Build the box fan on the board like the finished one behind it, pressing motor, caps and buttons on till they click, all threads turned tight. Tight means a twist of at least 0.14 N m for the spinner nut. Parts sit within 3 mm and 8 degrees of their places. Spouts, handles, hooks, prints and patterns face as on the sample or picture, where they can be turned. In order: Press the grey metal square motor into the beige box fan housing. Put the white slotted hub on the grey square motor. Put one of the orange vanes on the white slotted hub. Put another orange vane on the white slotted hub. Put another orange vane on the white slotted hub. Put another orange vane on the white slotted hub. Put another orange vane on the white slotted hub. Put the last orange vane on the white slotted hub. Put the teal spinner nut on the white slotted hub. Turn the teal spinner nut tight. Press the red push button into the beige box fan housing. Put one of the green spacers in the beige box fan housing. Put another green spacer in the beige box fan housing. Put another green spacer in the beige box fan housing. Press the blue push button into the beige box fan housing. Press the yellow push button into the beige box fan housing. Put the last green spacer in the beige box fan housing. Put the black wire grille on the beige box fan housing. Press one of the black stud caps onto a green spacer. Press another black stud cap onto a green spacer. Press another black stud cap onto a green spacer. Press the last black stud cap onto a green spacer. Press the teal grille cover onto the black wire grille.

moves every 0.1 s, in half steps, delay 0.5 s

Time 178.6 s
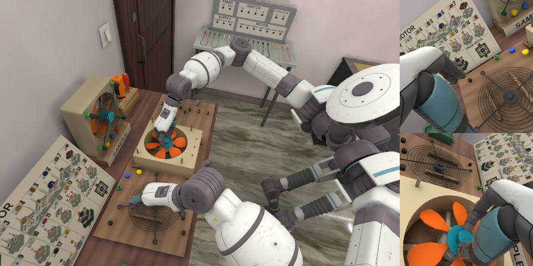C548 R479691409501600500438500422009t521537653i525578655m509555579e564634517 L484670317500600500599500483119t522514652i530370654m506370654e600643246

R500500500504592502500
R501500498504598500500
R501500498504600500500e449478410
R501500498504602500500t505525492
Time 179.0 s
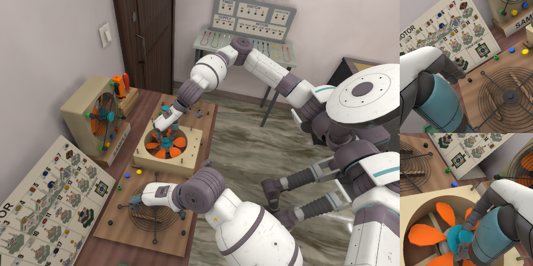C548 R479691409501600499407500464009t521537653i525578655m509555579e564632517 L484670317500600500599500483119t522514652i530370654m506370654e600643246

R501500498504602500500e452482398
R501500498505602498500e462458392
R502502496504602497500e477420381
R500500496504602497500e485424383
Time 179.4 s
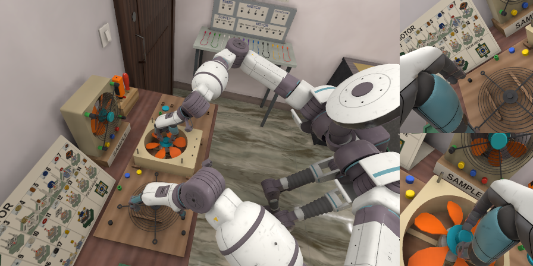C548 R479691409500600498405501532009t521537653i525578655m509555579e557630506 L484669318500600500599500483119t522514652i530370654m506370654e600643246

R499500497505602498500e487448391
R499500497503584499500t502514496i501486496e486480420
R499500497503544499500t500501500i500499500
R501500498501512498500t500499500i501500500
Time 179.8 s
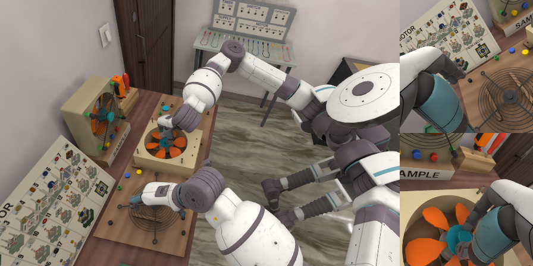C548 R479691409500600499453501588009t522537653i525578655m509555579e548625487 L484669318500600500599500483119t522514652i530370654m506370654e600643246

R501500498i501500500
Rt500499500i500500499
Ri499500500
Rt500496500i499504500
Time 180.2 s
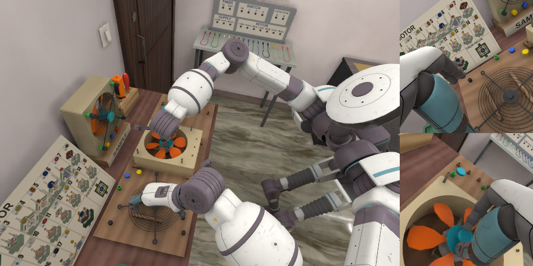C548 R479691408499600500516500599010t522537653i524579655m509555579e546614466 L484670317500600500599500483119t522514652i530370654m506370654e600643246

Rt500495500i499505500m500499506
Ri498506499m500498509
Rt500499500i499502500m500499510
Rt499500500m500500508
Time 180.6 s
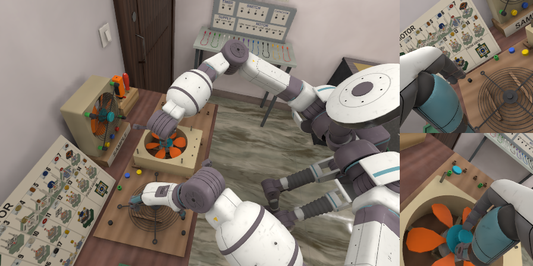C548 R480691408500600500518500598013t522535653i525581655m509555579e545614464 L484669318500600500599500483119t522514652i530370654m506370654e600643246

hold
hold
R499492502500486500500m499501501
R499488502500464500500
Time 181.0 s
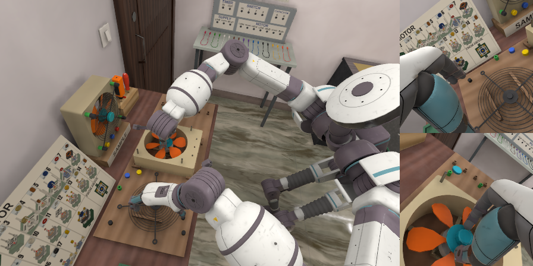C548 R480691408500600500517500598019t522530653i523586655m509554586e545614464 L484669317500600500599500483119t522514652i530370654m506370654e600643246

R501490503500434500500m500500501e520476546
R501496503498406499500e530472571
R501498503497392501500
R501500503497390501500
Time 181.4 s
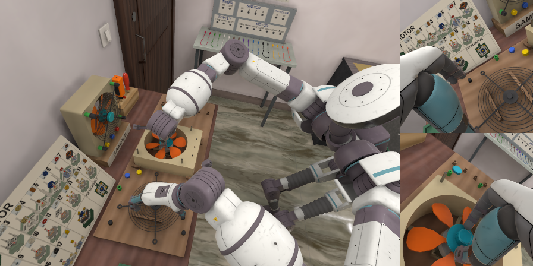C548 R479691408500600500516500599019t521530653i523586655m509554592e545614464 L484670317500600500599500483119t522514652i530370654m506370654e600643246

R501502503498390499500e535540622
R498500504497390501500e536568630
R497502505496392500500
R498500504496394500500
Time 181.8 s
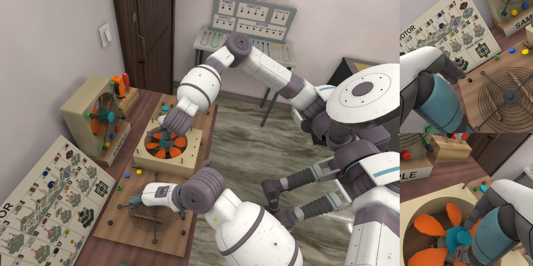C548 R479689408501600500462500593019t521530653i523586655m509554593e549610473 L484670317500600500599500483119t522514652i530370654m506370654e600643246

R501500503496404500500e542538581
R500500500496412500500
R498500499496418500500e526532546
R497502501496424498500
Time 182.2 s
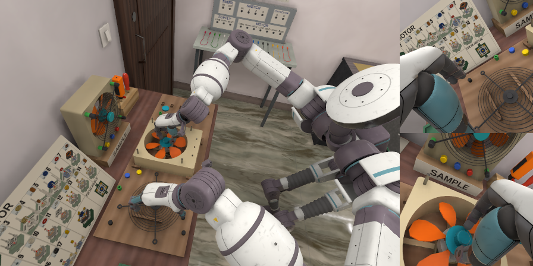C548 R479689409501600501407500536019t521530653i523586655m509554593e556616496 L484670317500600500599500483119t522514652i530370654m506370654e600643246

R499500502496430498500
R499500502496432498500
R497500501496430498500e487558503
R498500499496428498500e478582491
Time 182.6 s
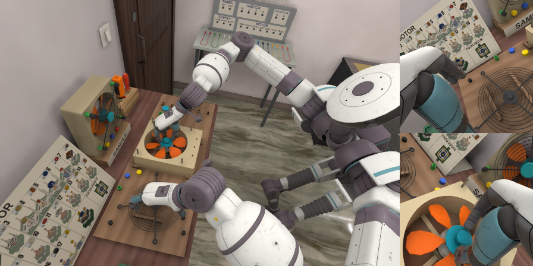C548 R480689409500600502405501467019t521530653i523586655m509554593e563625513 L484669318500600500599500483119t522514652i530370654m506370654e600643246

R498502499497428496500e470590479
R498504499497422496500e463580462
R500504500499414497500
R500502500499404497500
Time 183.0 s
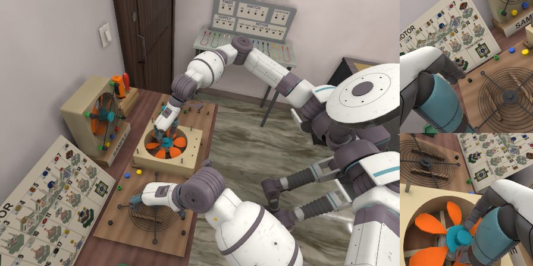C548 R479689409499600501434501424019t521530653i523586655m509554593e565632518 L484669318500600500599500483119t522514652i530370654m506370654e600643246

R499498497499396497500e441514403
R500504496502406496500
R500510496502434496500
R501512498502462496500
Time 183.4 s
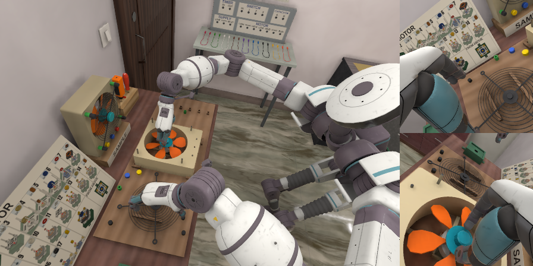C548 R479689409499600500485500401019t521530653i523586655m509554593e559648514 L484670318500600500599500483119t522514652i530370654m506370654e600643246

hold
hold
hold
Rt500503500i500495500
